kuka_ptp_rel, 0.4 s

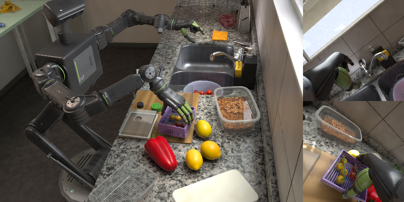R joints 91 32 -77 82 -120 79 -131, 624 -154 76, 0 0 -100, 100 -1 0, 96, tips 16 -14 122, 21 111 121, 4 110 124, -13 110 120, -28 102 103. L joints 92 85 -83 116 30 -37 65, 560 398 178, 70 3 -71, -71 -4 -70, 36, tips 15 -11 124, 15 -82 125, 6 -43 74, -10 -40 66, -22 -39 59. Torso joints 337. Base. Camera 969 -1084 859, -36 74 -58, 92 38 -8

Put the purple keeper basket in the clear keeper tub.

R: PTP_REL {A1 5.91, A2 -3.34, A3 2.20, A4 -2.60, A5 3.77, A6 4.57, A7 -1.90}
R: GRIP(94.8)
L: GRIP(36.3)
